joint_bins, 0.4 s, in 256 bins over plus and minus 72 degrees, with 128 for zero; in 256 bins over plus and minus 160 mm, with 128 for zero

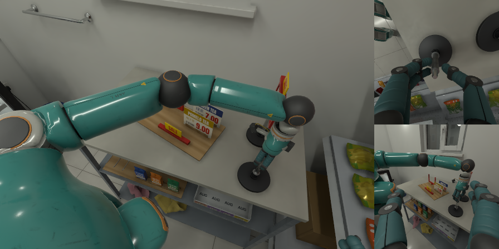R joints 9 53 33 137 124 -59 55, 321 -196 1171, 33 94 -7, 94 -33 8, 126, tips 0 -75 146, 12 74 147, -12 74 147. L joints 101 22 -75 55 -89 89 67, 566 -7 945, 1 1 -100, 97 23 1, 19, tips 0 19 146, 12 -17 147, -12 -17 146. Torso joints 470. Base. Camera 176 -114 1487, 38 53 -76, 82 -57 1

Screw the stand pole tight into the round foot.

128 128 128 128 128 128 128 255 128 128 128 128 128 128 128 128 128 128 129 127 131 128 127 214 38 128 128 128 128 128 128 128 128 128 128 128 128 128
